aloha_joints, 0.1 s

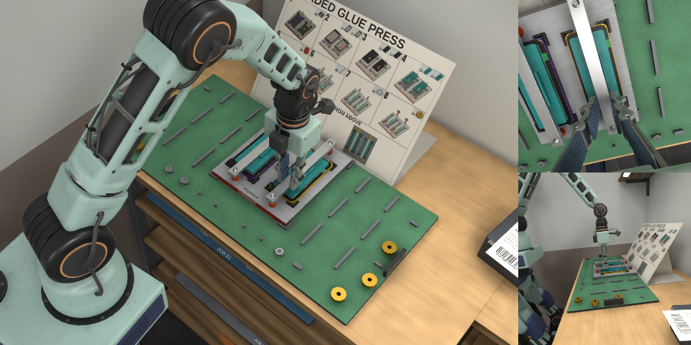R joints 21 35 10 109 -10 36 3, 487 -107 71, 1 0 -100, -13 -99 0, 19. Torso joints 410. Base. Camera -250 -516 1137, 52 34 -78, 56 -83 1
[0.372, 0.608, 0.178, 1.908, -0.175, 0.629, 0.046, 0.14, 0.410, 0.000, 0.000, 0.000]

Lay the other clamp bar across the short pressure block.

[0.369, 0.614, 0.175, 1.913, -0.177, 0.616, 0.049, 0.07, 0.410, 0.000, 0.000, 0.000]
